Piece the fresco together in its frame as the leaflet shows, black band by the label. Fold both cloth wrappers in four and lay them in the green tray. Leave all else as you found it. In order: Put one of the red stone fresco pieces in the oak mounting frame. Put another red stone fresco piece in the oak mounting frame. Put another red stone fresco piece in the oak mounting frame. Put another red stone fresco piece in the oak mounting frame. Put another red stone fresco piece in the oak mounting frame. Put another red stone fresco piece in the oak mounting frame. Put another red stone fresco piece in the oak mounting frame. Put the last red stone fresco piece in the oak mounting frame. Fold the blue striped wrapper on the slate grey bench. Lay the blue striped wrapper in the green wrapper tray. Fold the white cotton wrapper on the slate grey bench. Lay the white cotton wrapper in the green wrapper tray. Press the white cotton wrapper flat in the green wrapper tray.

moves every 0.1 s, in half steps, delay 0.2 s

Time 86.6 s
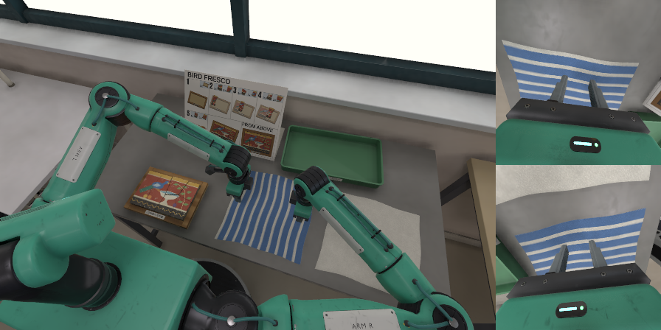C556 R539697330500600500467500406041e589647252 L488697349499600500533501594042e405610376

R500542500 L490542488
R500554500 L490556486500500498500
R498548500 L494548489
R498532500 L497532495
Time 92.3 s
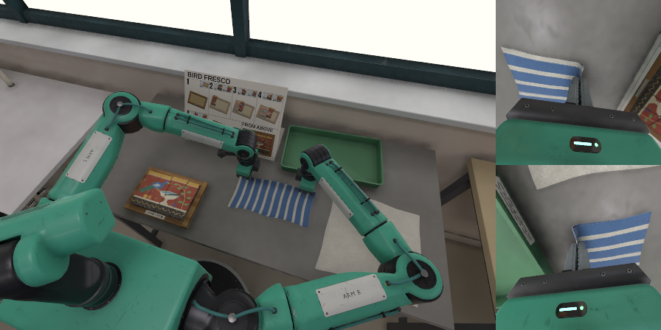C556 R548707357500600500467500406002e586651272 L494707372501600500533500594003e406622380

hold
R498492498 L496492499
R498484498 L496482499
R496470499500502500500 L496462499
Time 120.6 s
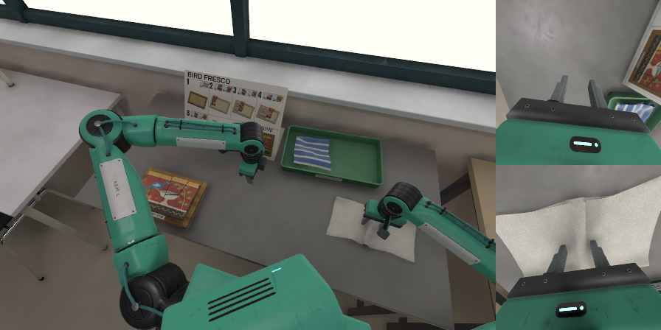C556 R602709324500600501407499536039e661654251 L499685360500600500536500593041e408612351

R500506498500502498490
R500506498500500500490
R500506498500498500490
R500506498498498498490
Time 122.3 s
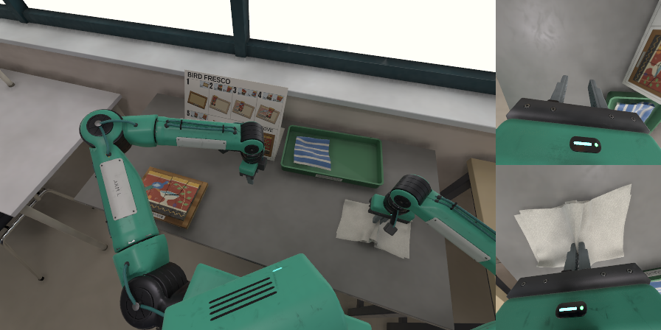C556 R602697324500600500406500535003e661650251 L499685360500600500536500593041e408612351

R506398515e492460525
R511408532500498500500e489464533
R521434562500496502500e481452544
R529464587500496500500e478464553
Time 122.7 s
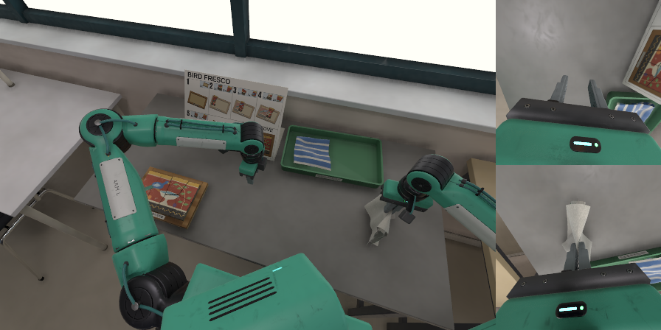C556 R603672326500600501406500535003e660639256 L499685360500600500536500593041e408611351

R535484600500496500500e475480561
R535494602500494500500
R537498603500494498500
R537500603502494498500
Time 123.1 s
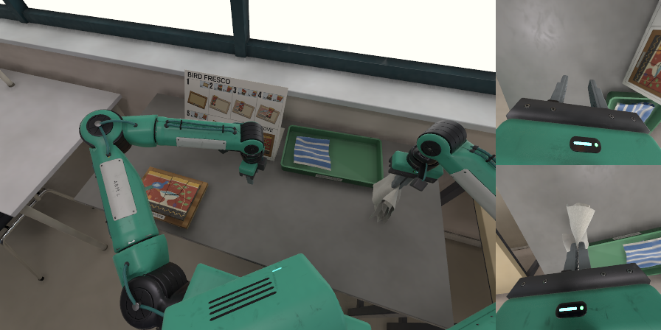C556 R608665342500600500405500532003e656633265 L499685360500600500536500593041e408612351

R537500605502494498500
R535500604502494498500
R533504600502496498500e447490573
R528512595502496500500
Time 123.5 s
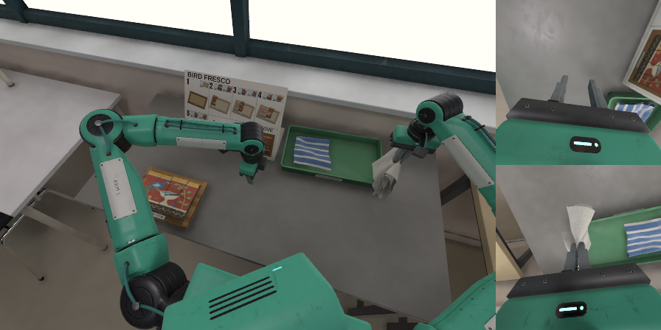C556 R616665364500600499404500528003e648633279 L499685360500600500536500593041e408611351

R511534572
R493558547502498498500
R478570525
R466570513
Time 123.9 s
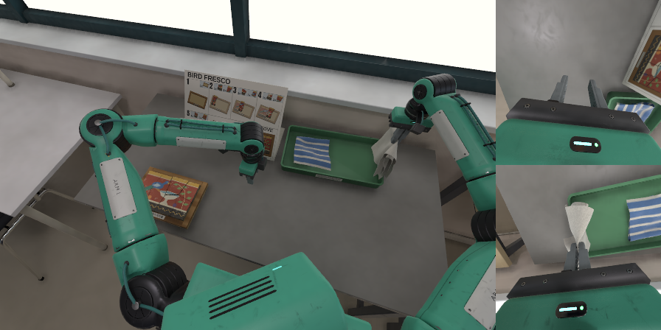C556 R621668384499600499403499525003e637632293 L499685360500600500536500593041e408611351

R454568511
R443564514e478530523
R437564515e473526528
R435562514e472530528
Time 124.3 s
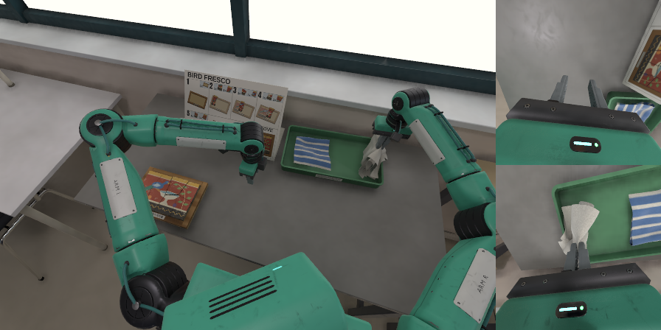C556 R614682388500600500403500525003e634639297 L499685360500600500536500593041e408611351

R435562514e467532531
R435562514e465534529
R441552513e465532529
R450546511e468536524
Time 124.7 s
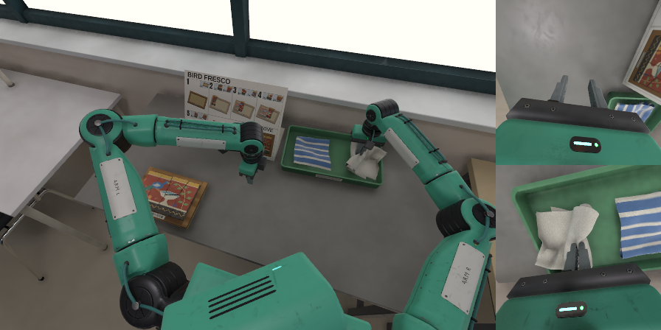C556 R601697392500600500403500525003e629645302 L499685360500600500536500593041e408611351

R464530509
R477520505
R492512499500500500506
hold
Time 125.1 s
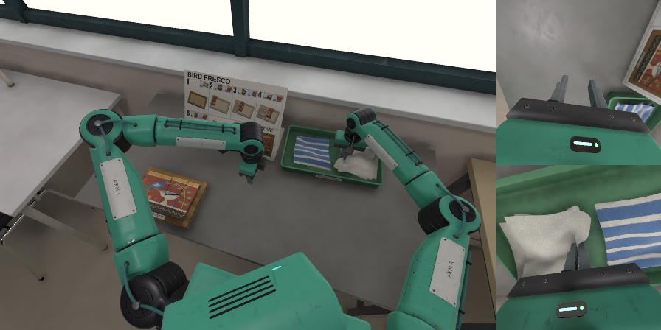C556 R589706395500600500403500525003e622652307 L499685360500600500536500593041e408612351

hold
hold
hold
R500500498500500500518
hold
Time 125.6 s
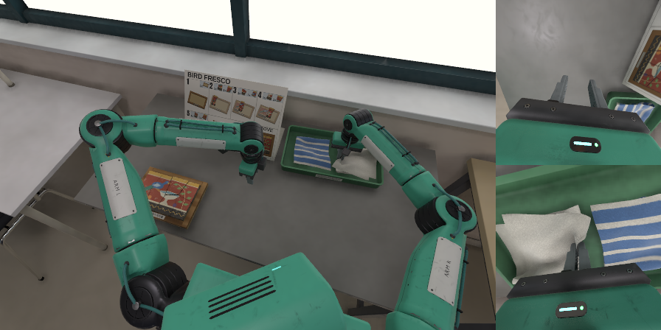C556 R589708395500600500403500525003e622652307 L499685360500600500536500593041e408612351

hold
hold
R500492498
R500482498
R501462496
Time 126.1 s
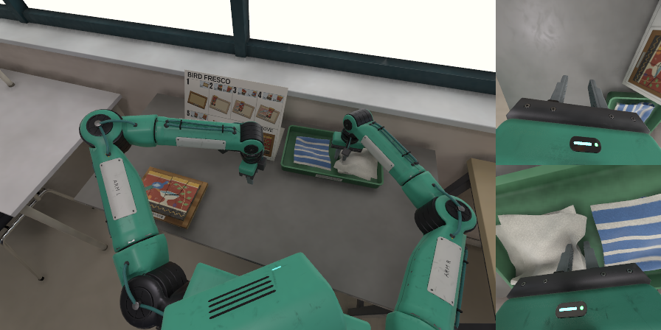C556 R589708395500600500403500525021e622652307 L499685360500600500536500593041e408612351

R499440494
R497424481500500500510
R494416457
R492416430500500500518e541464468
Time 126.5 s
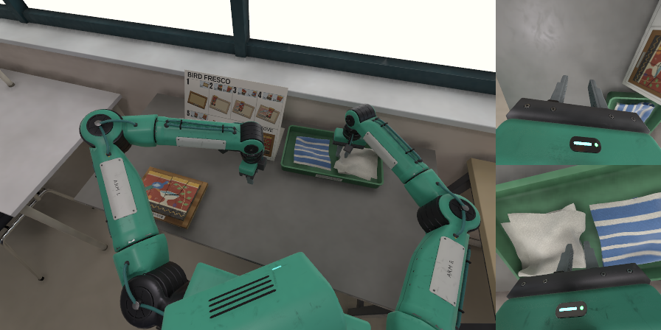C556 R589699394500600500403500525021e624647306 L499685360500600500536500593041e408612351

R487422411e549468457
R486426403500500500513e547470455 Le504498501
R485432401498500500500e543476456
R485436409498500500509e537474459
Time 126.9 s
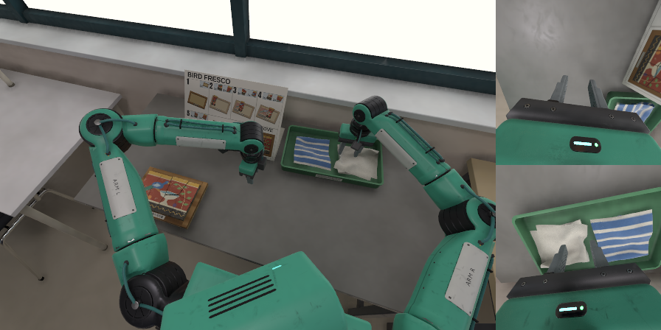C556 R587683382500600501403500525045e631641300 L499685360500600500536500593041e408611351

R488450419e528464464
R491464440498500500503e518464472
R494476459e511474481
R495488477
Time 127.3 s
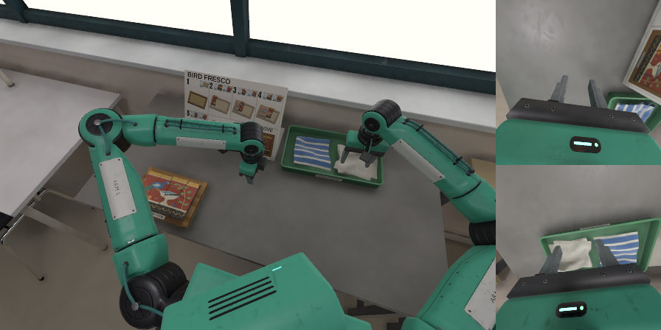C556 R584671363500600501403500525067e640635290 L499685360500600500536500593041e408611350

R498494490
hold
hold
R504502503500492500500
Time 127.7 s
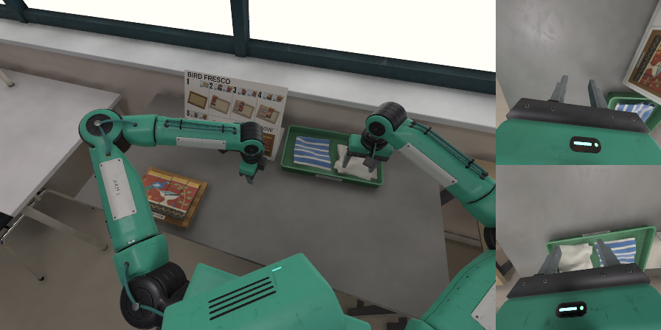C556 R584667357500600500403500525070e642631287 L499685360500600500536500593041e408611350

R507504505500482500500
R514510512500468500500
R522514517500452500500
R531518525498438502500
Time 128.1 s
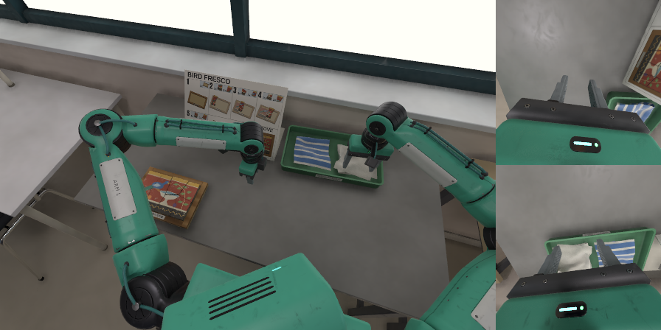C556 R584668358500600500402500519070e642632287 L499685360500600500536500593041e408611350

R534522527498430502500
R536524530500426500500e497512506
R536524530502426500500e497510506
R538522530500424500500e495510507
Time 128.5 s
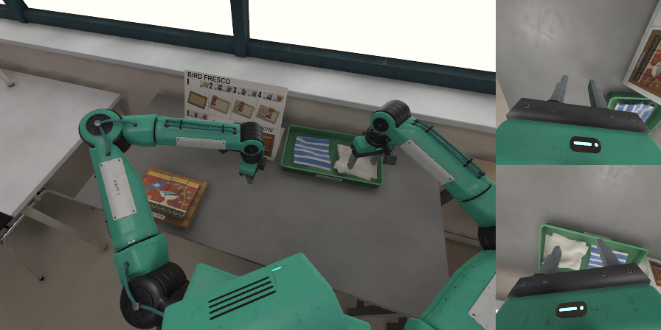C556 R590672364500600499403500476070e642635288 L499685360500600500536500593041e408611350

R536524530500424500500
R536522530500424500500
R536522530500424500500
R536522530500424500500
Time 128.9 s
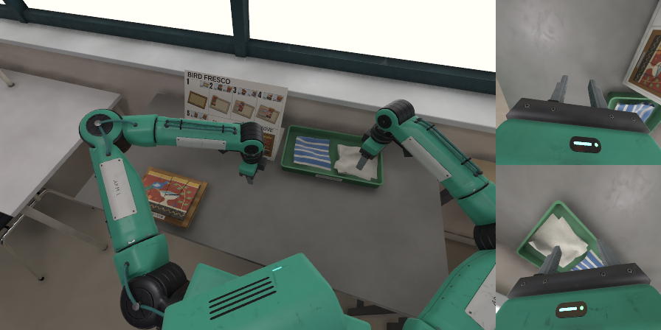C556 R598678371500600499430500429070e641637289 L499685360500600500536500593041e408611350

R536524530500426500500e490506511
R536524530502426500500
R536522530502426502500
R533520525500432502500
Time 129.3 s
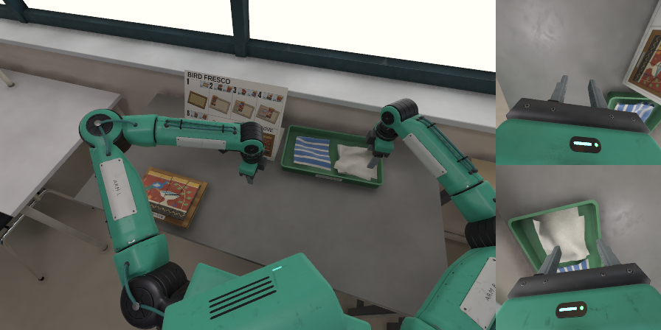C556 R607684378500600499485499401070e639640292 L499685360500600500536500593041e408611350

R525516522500444500500
R516510515502462498500
R511504508502476500500
R506500503502488500500
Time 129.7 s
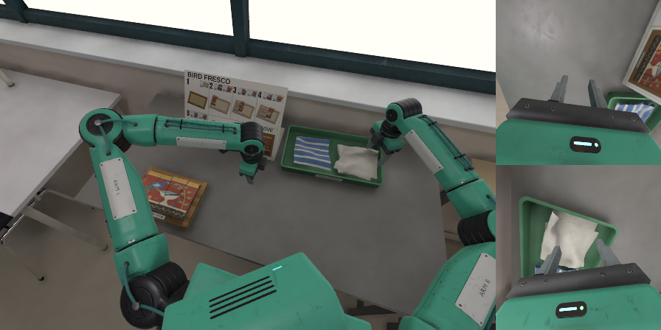C556 R613688384500600499527499404070e638642294 L499685360500600500536500593041e408611350

hold
hold
hold
R494502499500508500500
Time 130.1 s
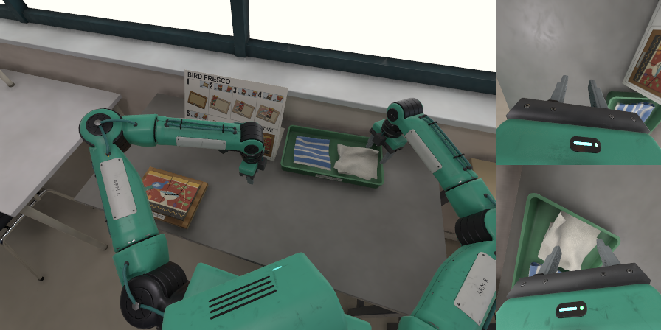C556 R614689385500600500538500407070e637643294 L499685360500600500536500593041e408611350

R486506502500516500500
R473512508500530500500
R461516514500542500500e476506523
R453522517500552498500e471506530
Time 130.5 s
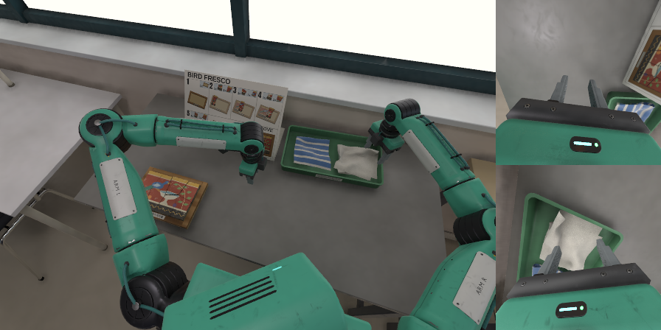C556 R612690386500600500526500403070e636644295 L499685360500600500536500593041e408611350

R451526519500556498500e469510530
R453534517500554500500
R461538514500546500500
R476540509500528500500
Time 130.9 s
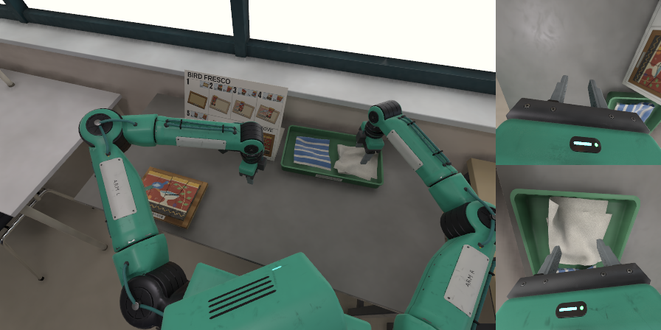C556 R603695390501600500492500400070e632644299 L499685360500600500536500593041e408611350

R492542501
R500538498
R500526498
R498512498
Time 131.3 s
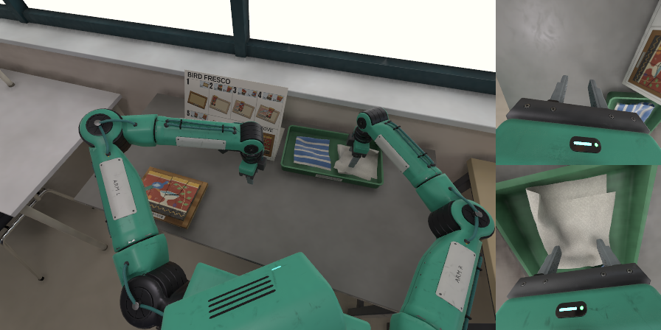C556 R599704391500600499475499403070e628649302 L499685360500600500536500593041e408611350

hold
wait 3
R502498498
hold
hold
